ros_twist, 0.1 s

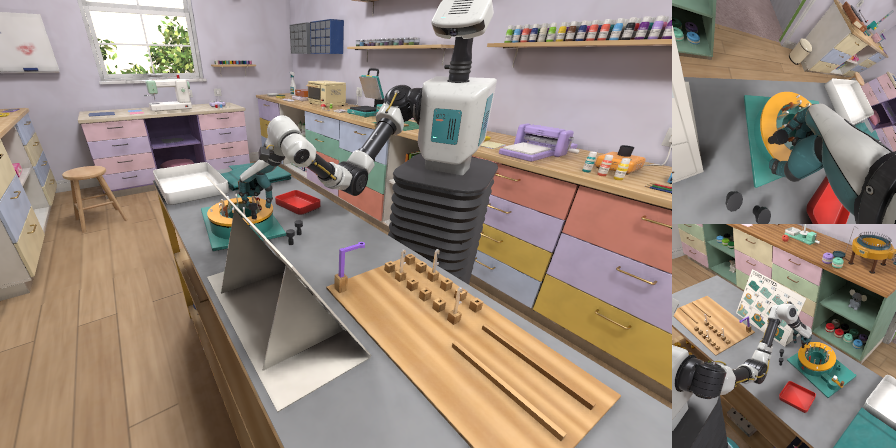R 569 -384 120, -3 8 -100, 34 -94 -8, 29, tips 15 18 124, 13 80 126, 6 43 74, -10 40 66, -21 39 60. Base. Camera 1183 264 504, -75 -47 -46, -53 85 1

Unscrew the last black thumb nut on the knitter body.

twist: {linear: {x: 0.020, y: -0.046, z: -0.004}, angular: {x: -0.21, y: -0.07, z: -0.03}}
gripper: {position: 0.007}
thumb: {thumb_x: 0.005, thumb_y: 0.063, thumb_z: -0.016}
index: {index_x: 0.008, index_y: -0.064, index_z: -0.015}
middle: {middle_x: 0.000, middle_y: 0.000, middle_z: -0.010}
ring: {ring_x: 0.000, ring_y: 0.000, ring_z: -0.010}
little: {little_x: 0.005, little_y: 0.000, little_z: -0.011}
cmd_vel: {linear: {x: 0.002, y: 0.001}, angular: {z: 0.01}}
